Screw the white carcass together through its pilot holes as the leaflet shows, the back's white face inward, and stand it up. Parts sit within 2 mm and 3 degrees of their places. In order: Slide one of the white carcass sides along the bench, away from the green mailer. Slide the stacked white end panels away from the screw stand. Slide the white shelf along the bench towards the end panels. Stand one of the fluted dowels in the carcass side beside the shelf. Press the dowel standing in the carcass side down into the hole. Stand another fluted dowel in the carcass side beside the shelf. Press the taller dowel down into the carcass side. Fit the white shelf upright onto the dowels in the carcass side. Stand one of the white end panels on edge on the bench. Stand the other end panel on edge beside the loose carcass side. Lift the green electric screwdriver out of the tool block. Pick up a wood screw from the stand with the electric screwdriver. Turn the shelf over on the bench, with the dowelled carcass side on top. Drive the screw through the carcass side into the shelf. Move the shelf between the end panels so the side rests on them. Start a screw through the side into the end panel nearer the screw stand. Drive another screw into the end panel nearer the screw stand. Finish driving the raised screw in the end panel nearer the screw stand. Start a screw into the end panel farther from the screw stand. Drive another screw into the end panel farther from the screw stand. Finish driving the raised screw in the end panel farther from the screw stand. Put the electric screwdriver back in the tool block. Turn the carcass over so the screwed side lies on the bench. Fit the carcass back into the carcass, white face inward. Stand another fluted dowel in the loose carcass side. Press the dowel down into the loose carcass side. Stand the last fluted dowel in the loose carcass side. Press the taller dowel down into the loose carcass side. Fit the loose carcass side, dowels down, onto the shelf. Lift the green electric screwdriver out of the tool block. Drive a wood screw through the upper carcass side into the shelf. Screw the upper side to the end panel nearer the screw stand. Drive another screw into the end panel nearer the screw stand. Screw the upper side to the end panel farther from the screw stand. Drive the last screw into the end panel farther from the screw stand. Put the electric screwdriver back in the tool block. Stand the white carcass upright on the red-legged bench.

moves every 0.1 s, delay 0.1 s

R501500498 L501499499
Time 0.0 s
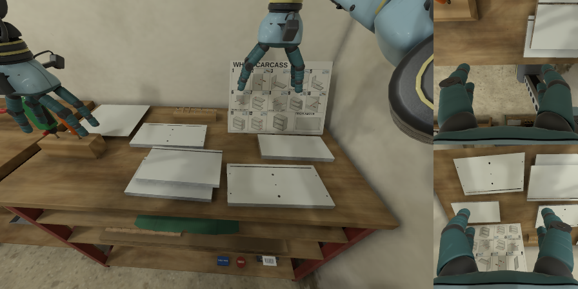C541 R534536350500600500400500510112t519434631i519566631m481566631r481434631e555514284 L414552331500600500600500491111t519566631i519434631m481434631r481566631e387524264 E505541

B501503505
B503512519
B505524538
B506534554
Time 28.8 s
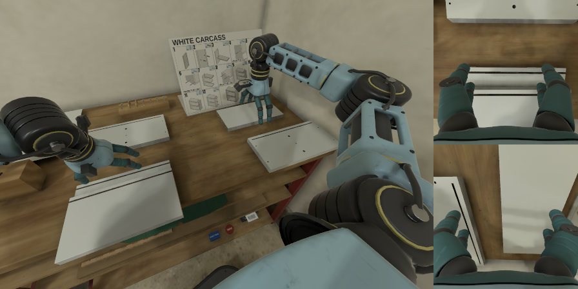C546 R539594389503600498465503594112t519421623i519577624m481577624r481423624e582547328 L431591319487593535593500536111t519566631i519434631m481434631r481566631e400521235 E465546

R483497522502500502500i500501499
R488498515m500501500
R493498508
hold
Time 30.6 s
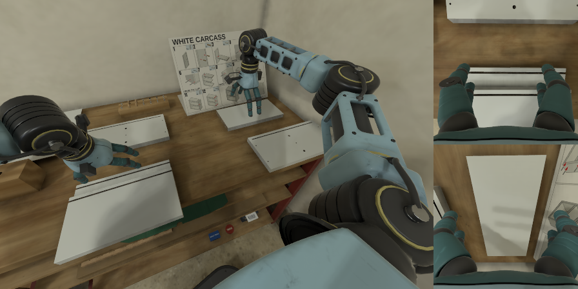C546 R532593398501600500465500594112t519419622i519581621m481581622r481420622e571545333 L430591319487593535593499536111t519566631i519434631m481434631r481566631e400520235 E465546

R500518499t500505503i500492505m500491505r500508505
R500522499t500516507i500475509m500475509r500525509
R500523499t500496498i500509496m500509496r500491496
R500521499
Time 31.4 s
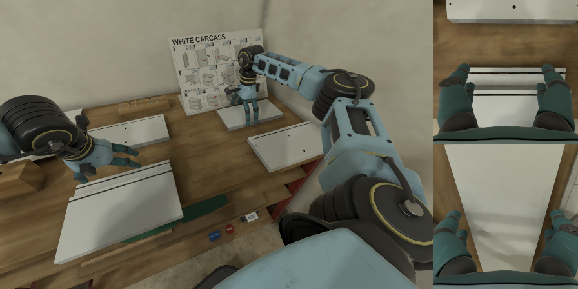C546 R532605399500600500465500594112t519422624i519577624m481577624r481423624e572549333 L430591319487593535593499536111t519566631i519434631m481434631r481566631e400520235 E465546

R500505498
hold
hold
hold
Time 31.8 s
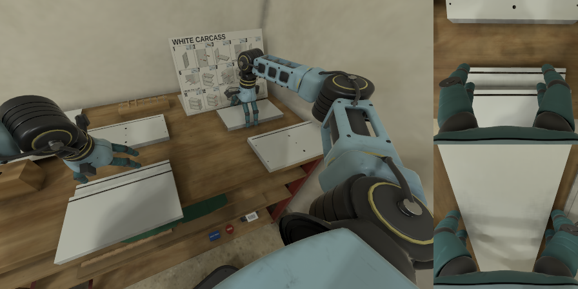C546 R532607399500600500465500594112t519422624i519578624m481578624r481422624e572550333 L430591319487593535593499536111t519566631i519434631m481434631r481566631e400520235 E465546

Rt500505503i500496503m500494503r500504503
hold
Rt500505503i500495503m500495503r500505503
Rt500504502i500495503m500497502r500505503
Rt500499500i500499501m500501500r500501501
Rt500513505i500478507m500480507r500522507
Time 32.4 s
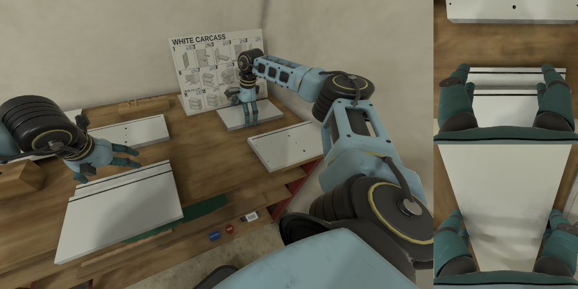C546 R532606399500600500465500594112t519426626i519574626m481575626r481426627e572550333 L430591319487593535593499536111t519566631i519434631m481434631r481566631e400520235 E465546

Rt500528507i500454508m500456508r500545508
Rt500541507i500437504m500438504r500563504
Ri500438503m500439503r500562503
Rr500561502
Ri500438503
hold
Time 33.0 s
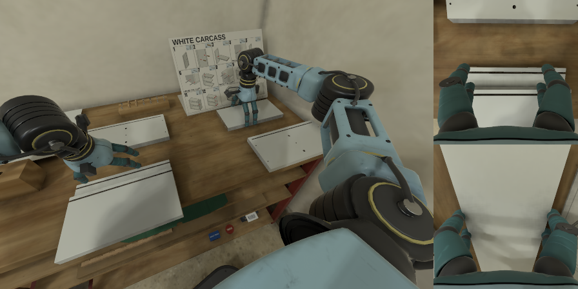C546 R532606399500600500465500594112t519430628i519572628m481572627r481430628e572550333 L430591319487593535593499536111t519566631i519434631m481434631r481566631e400521235 E465546

hold
R496502495501499501500
R491502491
R484502484501498501500
R478503479501497500500
R474503474501496500500
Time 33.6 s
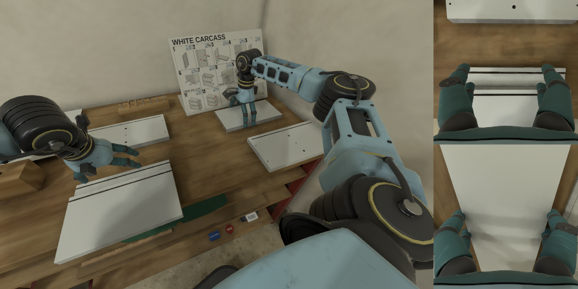C546 R529606396500600500464500593112t519430628i519572628m481572627r481430628e573550333 L430591319487593535593500536111t519566631i519434631m481434631r481566631e400521235 E465546

R471503471500495500500
R469503469500495501500
R468503469500494501500
R468503468501494501500
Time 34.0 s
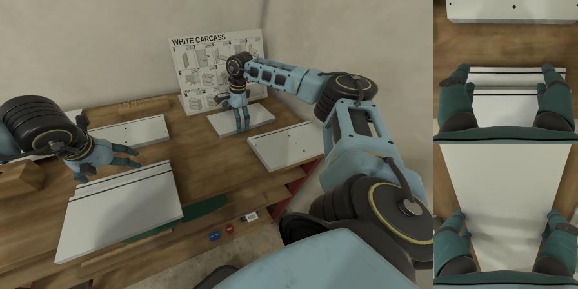C546 R520606388500600500459500591112t519430628i519572627m481572627r481430628e573550333 L430591319487593535593500536111t519566631i519434631m481434631r481566631e400521235 E465546

R467503467501493501500
R467503467500493501500e494497502
R467503467500493501500
R467503468500493501500
